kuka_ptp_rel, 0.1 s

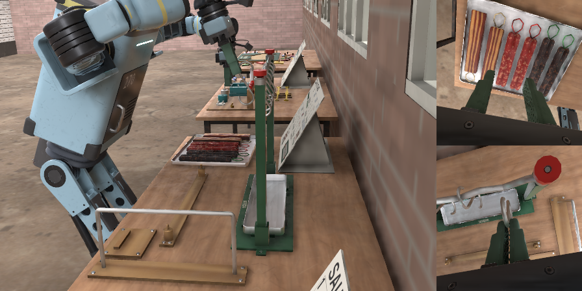R joints 137 70 -90 110 93 -93 39, 486 -384 425, 34 1 -94, 0 -100 -1, 4. L joints 136 77 -111 129 95 -89 50, 368 354 273, 0 1 -100, 0 -100 -1, 40. Torso joints 442. Base. Camera 617 -1490 576, -15 95 -29, 99 15 -4

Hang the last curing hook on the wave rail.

R: PTP_REL {A1 -0.83, A2 -0.82, A3 -0.17, A4 -1.21, A5 -0.57, A6 0.77, A7 -0.42}
R: GRIP(0.1)
L: PTP_REL {A1 -0.03, A2 -0.06, A3 -0.01, A4 -0.09, A5 0.00, A6 0.03, A7 -0.04}
